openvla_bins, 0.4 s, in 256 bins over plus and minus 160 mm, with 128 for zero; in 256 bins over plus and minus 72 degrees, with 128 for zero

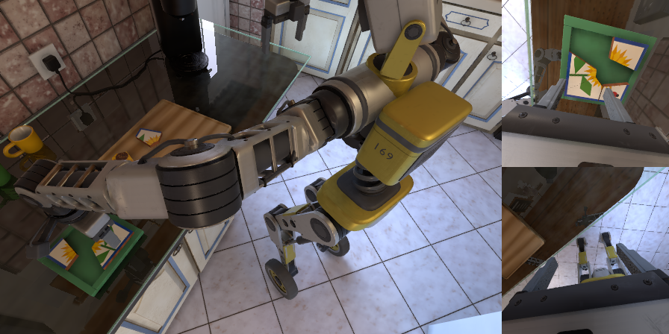R 88 -347 768, -3 58 82, 81 -46 36, 110. L -328 145 605, -3 57 82, -88 -41 25, 71. Base. Camera 1551, 3 -58 -82

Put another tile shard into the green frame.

128 128 128 128 128 128 255 134 55 179 127 134 137 178 128 128 128
